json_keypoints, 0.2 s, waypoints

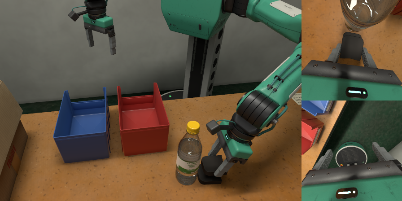R 615 -116 218, 0 0 -100, 0 -100 0, 110. L 737 443 59, 19 -24 -95, -76 -65 1, 56. Camera 1179 539 607, -63 -47 -61, -59 81 -1
{"right": {"points": [615.6, -115.8, 338.2, 615.3, -51.0, 218.1, 615.3, -181.0, 218.3]}, "left": {"points": [714.2, 471.7, 173.1, 708.6, 418.2, 59.4, 766.2, 467.2, 58.6]}}

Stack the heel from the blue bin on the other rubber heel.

{"right": {"points": [615.4, -115.7, 338.3, 615.3, -50.8, 218.2, 615.3, -180.8, 218.3]}, "left": {"points": [721.2, 464.4, 160.9, 724.6, 418.6, 46.9, 764.8, 453.6, 46.5]}}
